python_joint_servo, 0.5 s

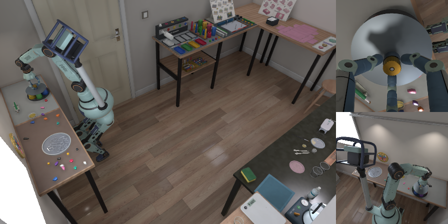R joints 43 2 112 9 58 -168, 288 -265 101, 0 0 -100, -50 87 0, 37, tips 0 -27 147, 23 13 146, -23 13 147. Torso joints 152. Base. Camera 294 1712 1411, -42 -56 -71, -80 59 1
arm.servo_j([0.758, 0.043, 1.952, 0.158, 1.007, -2.926])
arm.gripper.move(0.037)
arm.move_thumb(0.000, -0.027, 0.147)
arm.move_index(0.023, 0.013, 0.146)
arm.move_middle(-0.023, 0.013, 0.147)
torso.move(0.152)
base.move(0.000, 0.000, 0.000)

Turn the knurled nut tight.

arm.servo_j([0.763, 0.044, 1.952, 0.167, 1.008, -2.908])
arm.gripper.move(0.027)
arm.move_thumb(0.000, -0.022, 0.147)
arm.move_index(0.019, 0.011, 0.146)
arm.move_middle(-0.018, 0.010, 0.147)
